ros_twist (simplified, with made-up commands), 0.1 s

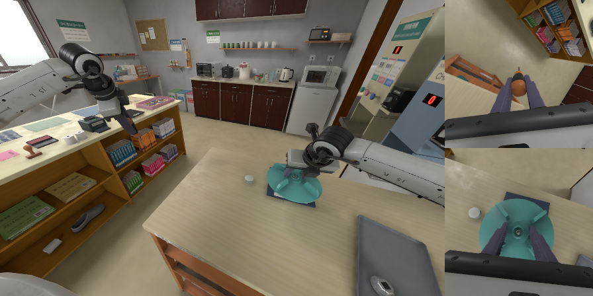R 642 -66 132, 51 9 -86, 17 -98 0, 53. L 500 560 279, 39 27 -88, 60 65 47, 28. Base. Camera 152 34 532, 77 32 -56, 38 -92 0

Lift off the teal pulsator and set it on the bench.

right_twist: {linear: {x: -0.209, y: 0.021, z: -0.009}, angular: {x: 0.03, y: 0.01, z: 0.30}}
right_gripper: {position: 0.043}
left_twist: {linear: {x: 0.000, y: 0.000, z: 0.000}, angular: {x: 0.00, y: 0.00, z: 0.00}}
left_gripper: {position: 0.019}
cmd_vel: {linear: {x: 0.000, y: 0.000}, angular: {z: 0.00}}
